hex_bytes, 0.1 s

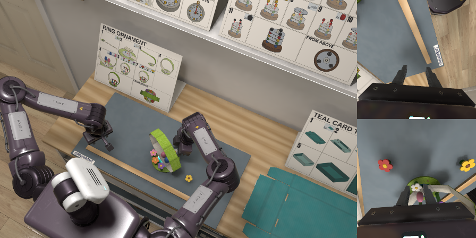R -21 1544 699, -34 94 -1, 5 1 -100, 35. L -347 1472 725, -13 97 22, -85 1 -53, 50. Base. Camera 2398, -1 87 48, 100 1 0

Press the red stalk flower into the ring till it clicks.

8227EE70B8087EC81D9118008008008008008008BF800800800
